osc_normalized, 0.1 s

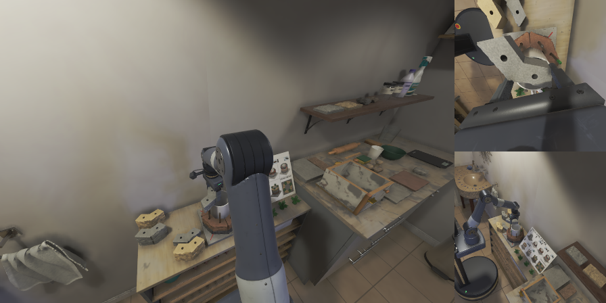R 526 -31 252, 1 0 -100, 98 19 1, 78. Base. Camera 23 118 829, 77 -34 -54, -40 -92 0

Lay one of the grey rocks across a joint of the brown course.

[0.045, -0.162, -0.002, -0.012, 0.000, 0.257, -0.09, 0.000, 0.000, 0.000]
